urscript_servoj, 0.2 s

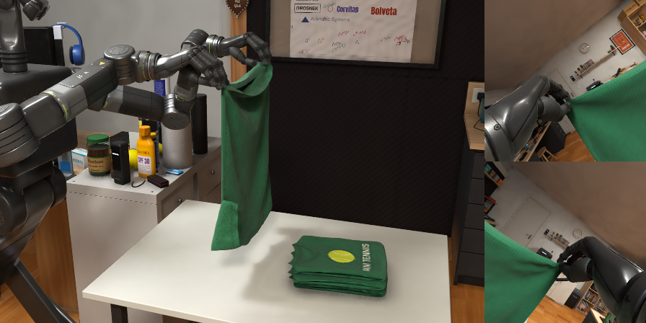R joints 97 34 -74 107 20 -69 71, 601 -71 1312, 78 11 -62, 61 9 79, 0, tips 18 47 122, 27 56 126, 4 52 125, -12 49 122, -28 51 110. L joints 63 39 -22 108 31 -64 27, 604 245 1311, 78 -11 -62, -61 9 -79, 0, tips 17 -46 121, 23 -58 126, 4 -56 125, -12 -51 122, -28 -53 109. Torso joints 337. Base. Camera 1019 -1165 1531, -30 90 -32, 95 32 0
servoj([1.7009, 0.5898, -1.2835, 1.8622, 0.3420, -1.2044, 1.2343]) # right
rq_move(255) # right
set_thumb([0.018, 0.047, 0.122]) # right
set_index([0.027, 0.056, 0.126]) # right
set_middle([0.004, 0.052, 0.125]) # right
set_ring([-0.012, 0.049, 0.122]) # right
set_little([-0.028, 0.051, 0.110]) # right
servoj([1.1036, 0.6825, -0.3851, 1.8861, 0.5336, -1.1090, 0.4709]) # left
rq_move(255) # left
set_thumb([0.017, -0.046, 0.121]) # left
set_index([0.023, -0.058, 0.126]) # left
set_middle([0.004, -0.056, 0.125]) # left
set_ring([-0.012, -0.051, 0.122]) # left
set_little([-0.028, -0.053, 0.109]) # left
set_torso([0.337])
set_base([0.000, 0.000, 0.0000])

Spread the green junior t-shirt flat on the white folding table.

set_thumb([0.019, 0.069, 0.110]) # right
set_index([0.020, 0.038, 0.118]) # right
set_middle([0.005, 0.046, 0.122]) # right
set_thumb([0.019, -0.067, 0.110]) # left
set_index([0.020, -0.041, 0.119]) # left
set_middle([0.004, -0.049, 0.121]) # left
set_little([-0.028, -0.054, 0.109]) # left
set_base([0.000, 0.000, -0.0001])
